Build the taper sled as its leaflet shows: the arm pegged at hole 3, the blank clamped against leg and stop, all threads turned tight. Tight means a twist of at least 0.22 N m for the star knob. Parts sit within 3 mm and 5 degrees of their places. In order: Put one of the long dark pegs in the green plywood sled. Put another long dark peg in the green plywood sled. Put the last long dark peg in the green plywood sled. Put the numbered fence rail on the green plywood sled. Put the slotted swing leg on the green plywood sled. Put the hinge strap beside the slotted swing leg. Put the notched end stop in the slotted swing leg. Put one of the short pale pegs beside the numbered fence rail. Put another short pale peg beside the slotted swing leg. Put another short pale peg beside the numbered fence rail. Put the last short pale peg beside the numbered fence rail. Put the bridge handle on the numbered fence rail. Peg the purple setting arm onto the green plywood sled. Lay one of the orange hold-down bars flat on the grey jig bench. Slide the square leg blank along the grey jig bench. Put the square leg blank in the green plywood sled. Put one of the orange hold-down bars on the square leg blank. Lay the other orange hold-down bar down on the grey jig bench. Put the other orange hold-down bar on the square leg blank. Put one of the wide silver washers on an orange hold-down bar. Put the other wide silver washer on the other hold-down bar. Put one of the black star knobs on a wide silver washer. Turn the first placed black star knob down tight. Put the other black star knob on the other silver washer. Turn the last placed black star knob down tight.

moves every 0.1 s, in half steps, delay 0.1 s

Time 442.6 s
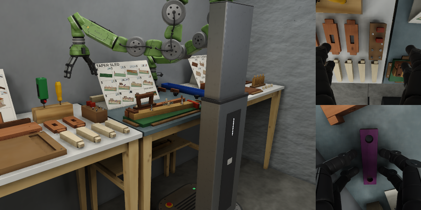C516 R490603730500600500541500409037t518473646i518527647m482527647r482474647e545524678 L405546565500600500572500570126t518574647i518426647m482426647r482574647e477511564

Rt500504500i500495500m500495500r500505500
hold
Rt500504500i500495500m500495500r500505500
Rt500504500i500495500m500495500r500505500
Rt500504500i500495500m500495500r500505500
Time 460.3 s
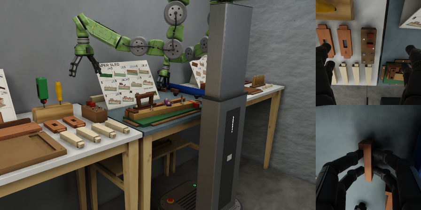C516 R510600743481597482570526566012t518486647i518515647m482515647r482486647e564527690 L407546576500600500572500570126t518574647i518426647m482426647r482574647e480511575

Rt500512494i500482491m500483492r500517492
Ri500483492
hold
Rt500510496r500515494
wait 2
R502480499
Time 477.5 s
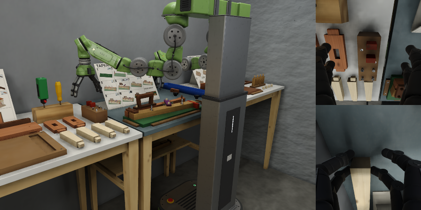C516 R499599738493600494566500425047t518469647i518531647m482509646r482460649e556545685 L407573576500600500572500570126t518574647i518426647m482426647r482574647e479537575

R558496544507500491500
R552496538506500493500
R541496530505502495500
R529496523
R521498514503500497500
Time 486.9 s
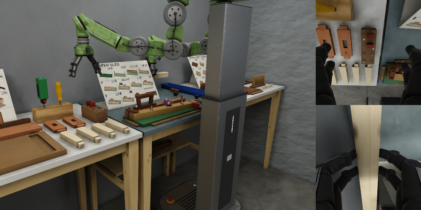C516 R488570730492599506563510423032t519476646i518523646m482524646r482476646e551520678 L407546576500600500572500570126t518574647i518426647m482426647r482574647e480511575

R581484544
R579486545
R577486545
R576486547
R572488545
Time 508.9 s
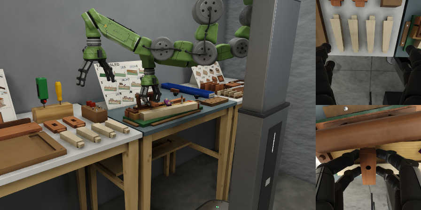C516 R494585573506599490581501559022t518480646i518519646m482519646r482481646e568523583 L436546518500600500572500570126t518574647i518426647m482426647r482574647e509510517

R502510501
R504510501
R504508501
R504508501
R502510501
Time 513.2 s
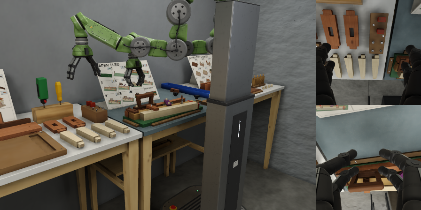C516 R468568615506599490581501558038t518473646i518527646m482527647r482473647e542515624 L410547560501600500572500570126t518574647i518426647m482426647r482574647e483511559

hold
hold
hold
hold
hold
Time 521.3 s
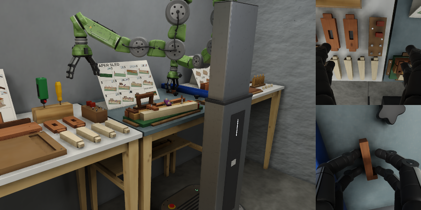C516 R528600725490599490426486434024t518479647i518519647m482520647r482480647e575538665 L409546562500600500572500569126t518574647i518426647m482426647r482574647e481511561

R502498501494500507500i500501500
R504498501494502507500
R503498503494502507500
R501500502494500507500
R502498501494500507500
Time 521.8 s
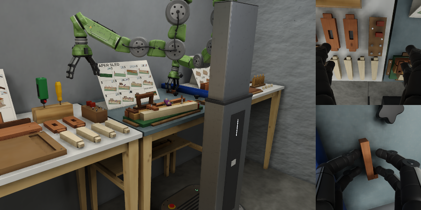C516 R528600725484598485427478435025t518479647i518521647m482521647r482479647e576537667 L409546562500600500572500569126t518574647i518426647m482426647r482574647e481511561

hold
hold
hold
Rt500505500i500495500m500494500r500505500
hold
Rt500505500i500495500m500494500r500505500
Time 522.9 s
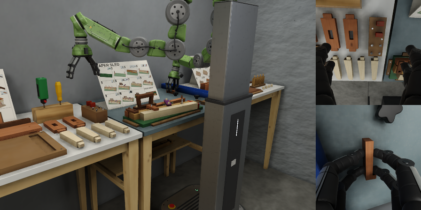C516 R528600725481597483428474436012t518487647i518515648m482513648r482486648e576537668 L409546562500600500572500569126t518574647i518426647m482426647r482574647e481511561

Rt500511495i500483492m500482491r500517492
Rt500511495r500517492
Rt500511495m500485493r500517492
Ri500486494
hold
hold
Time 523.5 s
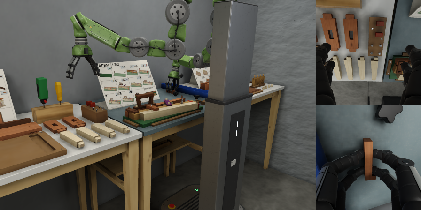C516 R528600725481597483428474436009t518487646i518512646m482511646r482486647e576537668 L409546562500600500572500569126t518574647i518426647m482426647r482574647e481511561

R502480501
R502460499
R503448488505500495500
R503446476509500490500
R501460459514502481500
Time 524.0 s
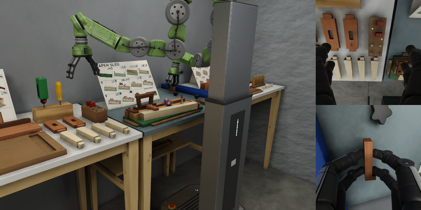C516 R528592724483598486427478435009t518487646i518512646m482511646r482487647e576536666 L409546562500600500572500569126t518574647i518426647m482426647r482574647e481511561

R500478442520502474500
R500494435523502471500
R502502436523502469500e497502443 Le498502501
R502506436523504469500
R502508436523504469500
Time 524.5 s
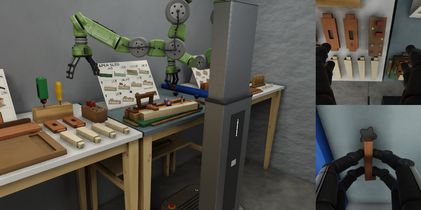C516 R528588710504600504424506435009t518487646i518512646m482511646r482487647e576538651 L409546562500600500572500570126t518574647i518426647m482426647r482574647e481511561

R503510437523502469500
R503508438523502469500
R501508438523502471500
R502508436523502471500
R503510437523502469500
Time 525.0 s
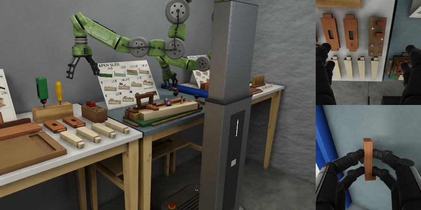C516 R529590694532591526429541443009t518487646i518512646m482511646r482487647e576539640 L409546562500600500572500569126t518574647i518426647m482426647r482574647e481511561

R503512438523504471500
R502522440522504473500
R503534447520502474500
R504540466513502483500
R503538482505502491500
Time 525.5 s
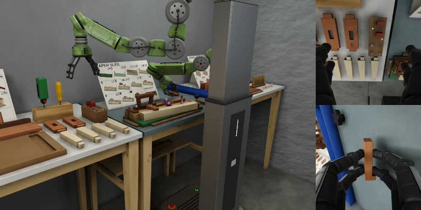C516 R530596677557570544444572458009t518487646i518512646m482511646r482487647e569537635 L409546562500600500572500569126t518574647i518426647m482426647r482574647e481511561

R504522495501500498500
R502506499
hold
hold
Rt500509496i500490496m500489495r500513494
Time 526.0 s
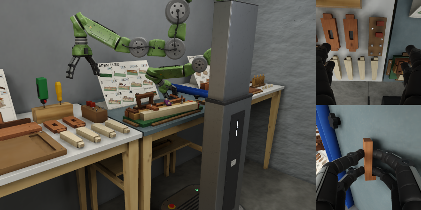C516 R530600675559568544446574459009t518487646i518512646m482511646r482487647e567539634 L409546562500600500572500569126t518574647i518426647m482426647r482574647e481511561

R499500498t500503499i500496499m500496499r500505499
R497498497t500499500i500501500m500501500r500499500
R497496497t500499500i500501500m500501500r500499500
R497494495t500498500i500502500m500501500r500498500
R498494493t500498500i500502500m500502500r500498500
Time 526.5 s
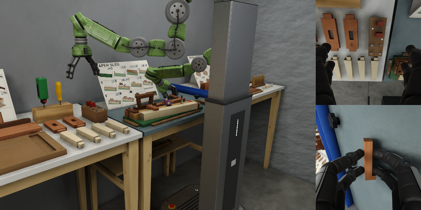C516 R528600675558568544446573459013t518486647i518514646m482514647r482485647e566539634 L409546562500600500572500569126t518574647i518426647m482426647r482574647e481511561

R495494495t500495500i500505500m500506500r500495500
R495494495t500490500i500511500m500512500r500490500
R499488498496500505500t500488500i500512500m500513500r500488500
R503482503490500512500m500510500
R507484506484500520500i500505500
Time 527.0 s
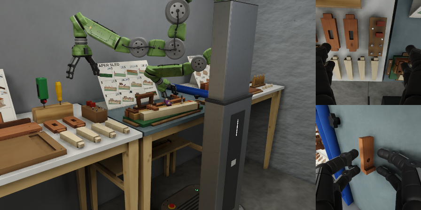C516 R527597673556571543444571458036t518474647i518525646m482525647r482474647e566538634 L409546562500600500572500569126t518574647i518426647m482426647r482574647e481511561

R506490508480500526500
R506494510479500529500
R506496510479500529500
R504498509477500529500
R504500509477500531500
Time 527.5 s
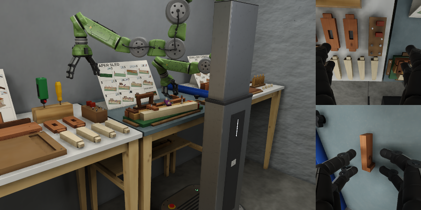C516 R527596675536589527429545446041t518471647i518529646m482529647r482471647e577541635 L409546562500600500572500569126t518574647i518426647m482426647r482574647e481511561

R506500508477500531500
R506500508477500529500
R506504508477500529500
R506506510480502528500
R506512508486502521500
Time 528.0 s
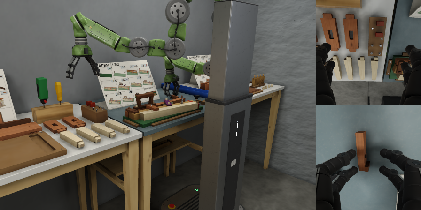C516 R527597677509599506421511440041t518471647i518529646m482529647r482471647e587545634 L409546562500600500572500569126t518574647i518426647m482426647r482574647e481511561

R505516504492500514500
R502510501496500507500
R502502501
hold
hold
hold
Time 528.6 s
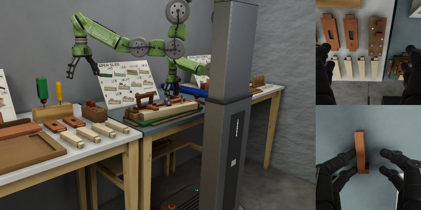C516 R527599678500600500420500440041t518471647i518529646m482529647r482471647e590547634 L409546562500600500572500569126t518574647i518426647m482426647r482574647e481511561

hold
hold
R504500501
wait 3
R502488501t500505500i500495500m500495500r500506499
R502478501
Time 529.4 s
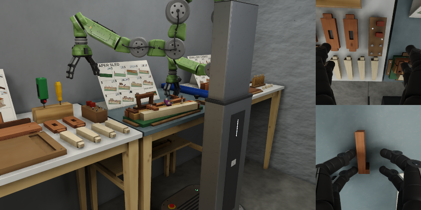C516 R527599678500600500420500440041t518471647i518529646m482529647r482471647e590547634 L409546562500600500572500569126t518574647i518426647m482426647r482574647e481511561

R502476499t500506500m500495500r500506500
R502478499t500502500m500498500r500502500
Rt500505498i500493498m500493498r500507498
R502496501t500502500i500498500m500498500r500502500
Rt500503499i500497499m500496499r500504499
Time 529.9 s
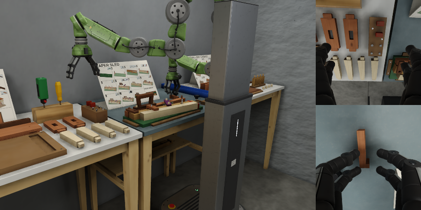C516 R527595678500600501420500440029t518478646i518523646m482523646r482478646e590546634 L409546562500600500572500569126t518574647i518426647m482426647r482574647e481511561

Rt500506499i500492498m500492498r500508498
Rt500499501i500500501m500500501r500499501 B499499500
B492494500
Rt500496501 B480486500
B471480500
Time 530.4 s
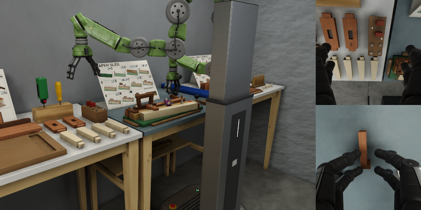C516 R529595678501600500420501440024t518480647i518520646m482519647r482480647e591546634 L410547562501600500572499569126t518574647i518426647m482426647r482574647e483511561

Rm500501500 B470479500
B476483500
hold
hold
hold
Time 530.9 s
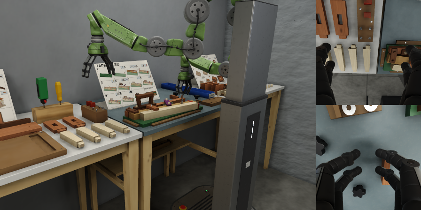C516 R547594674499600501420499440026t518479647i518520647m482521647r482479647e606546631 L429544558499600500572501570126t518574647i518426647m482426647r482574647e498511558

hold
hold
R516494496499500502500
hold
hold
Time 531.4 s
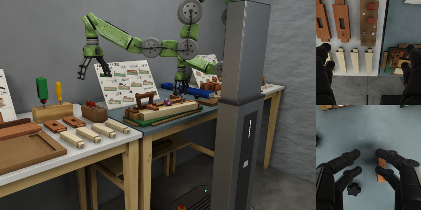C516 R542595675500600500420500440026t518479647i518520647m482521647r482479647e606546631 L424547559501600500572499570126t518574647i518426647m482426647r482574647e497511558

hold
hold
R491490504498500501500 L496502501
R489478503496500507500
R480480505490502514500
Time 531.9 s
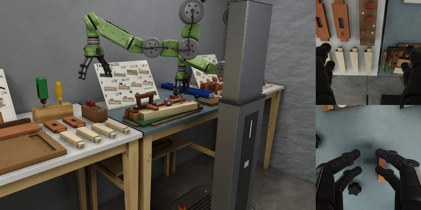C516 R543594675499600499420499440026t518479647i518520647m482521647r482479647e605545631 L425546559501600500572500569126t518574647i518426647m482426647r482574647e497511558

R471488508486502519500
R465494513484502520500
R463500514486502521500
R473510509489500516500
R486516504493500509500
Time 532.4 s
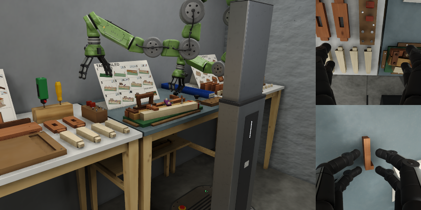C516 R533591677483598487421479443026t518479647i518520647m482521647r482479647e601546636 L426546559500600500572500570126t518574647i518426647m482426647r482574647e497511558

R496510501
hold
hold
R504500499
R504504501
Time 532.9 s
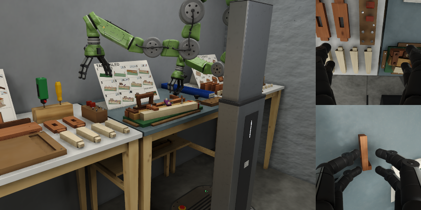C516 R531593678480597485421475443026t518479647i518520647m482521647r482479647e601546637 L425546559500600500572500570126t518574647i518426647m482426647r482574647e497511558

R506516500499500502500
R509528498501500502500
R509532498
R507528498
R504516499
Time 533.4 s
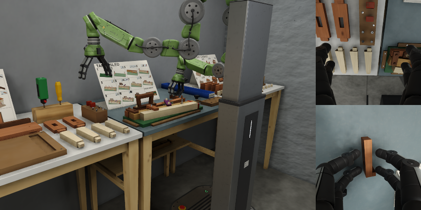C516 R532599677479597485422474443026t518479647i518520647m482521647r482479647e602548635 L425546559500600500572500569126t518574647i518426647m482426647r482574647e497511558

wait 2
Rt500503500i500497500m500497500r500503500
Rt500505500i500495500m500495500r500506500
Rt500505500i500495500m500495500
Rt500505500i500495500m500494500r500506500
Rt500505500i500495500m500494500r500506500
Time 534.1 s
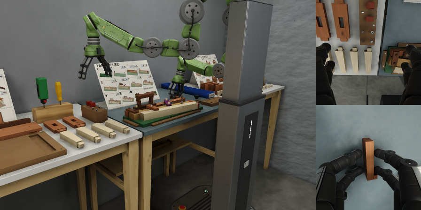C516 R532601677479597485422474443017t518483647i518517647m482517647r482483647e603548635 L425546559500600500572500570126t518574647i518426647m482426647r482574647e497511558

Rt500505500i500495500m500494500r500506500
Rt500501499i500498499m500497499r500503499
Rt500505497i500492496m500491496r500509496
Rt500509496i500485493m500485493r500515493
Rt500512495i500483493m500483492r500518492
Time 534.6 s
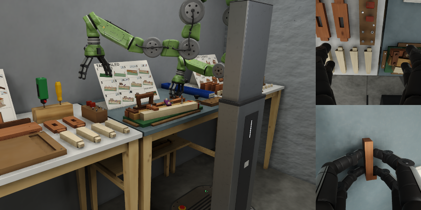C516 R532601677479597485422474443011t518486646i518514647m482513647r482487647e603548635 L425546559500600500572500570126t518574647i518426647m482426647r482574647e497511558

Ri500485494
hold
hold
R502482501
R502468499
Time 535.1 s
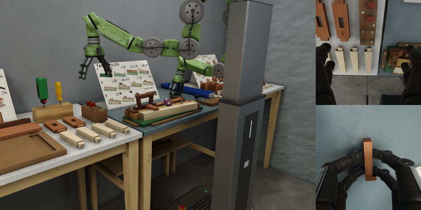C516 R532601677479597485422474443009t518487646i518512646m482512646r482487647e603548635 L425546559500600500572500570126t518574647i518426647m482426647r482574647e497511558

R503474497507500491500
R502486494514500481500
R500494492518498474500
R500500492520498472500
R500500492520500472500
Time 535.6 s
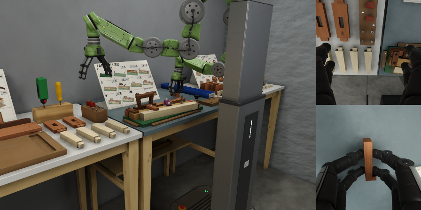C516 R533596677491599494420489441009t518487646i518512646m482512646r482487647e600546635 L425546559500600500572500570126t518574647i518426647m482426647r482574647e497511558

R500502492521500471500
R500502492521500471500
R500500492520500472500
R500500492520500472500
R500502492520500472500
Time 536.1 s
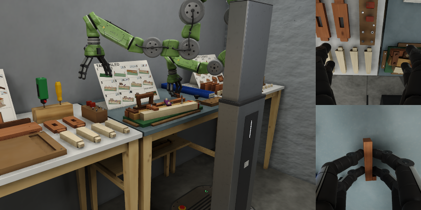C516 R533596675518597514421523442009t518487646i518512646m482512646r482487647e592543635 L425546559500600500572500569126t518574647i518426647m482426647r482574647e497511558

R502502492520498472500
R502502492522498473500
R502504492522500473500
R502504492520500472500m500485494r500518491
R502506492520500472500
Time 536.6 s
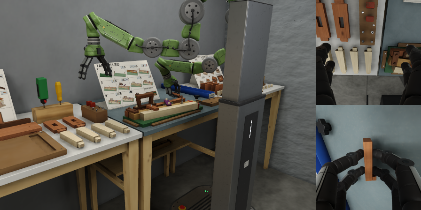C516 R533597673542584533432554450009t518487646i518512646m482512646r482487647e582539634 L425546559500600500572500569126t518574647i518426647m482426647r482574647e497511558

R500510492517500476500
R502514494513500483500
R503516497509500490500
R504510499504500495500
hold
